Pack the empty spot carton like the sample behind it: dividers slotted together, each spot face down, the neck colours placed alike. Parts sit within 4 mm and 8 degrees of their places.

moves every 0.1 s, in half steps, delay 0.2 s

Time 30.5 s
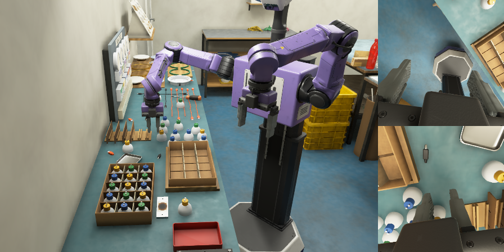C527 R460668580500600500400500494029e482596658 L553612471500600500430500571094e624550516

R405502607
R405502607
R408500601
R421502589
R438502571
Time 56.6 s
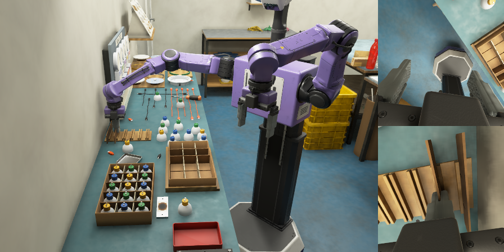C527 R412686612500600500400500495002e479606655 L553612471500600500430500571094e624549516

R501450499
R503416497
R510394491500496500500e508470520
R532406473501486499500e510474523
R559436451501472499500
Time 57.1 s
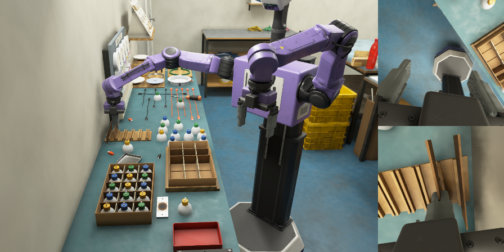C527 R412680611500600500400500495002e480603657 L553612471500600500430500571094e624549516

R579466432501460499500
R591486422500454500500
R598494415500452500500
R603500414500452500500
R604500415500450500500e496492484
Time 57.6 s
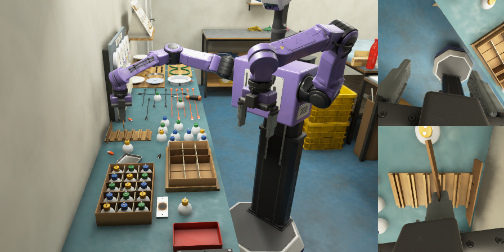C527 R425667600500600500404500473002e482599661 L553612471500600500430500571094e624549515

R604500415500450497500e496494481
R603500414500450497500e494492470
R603500414500452497500e493490463
R603502414500452500500e493488457
R603500414499452499500e493488452
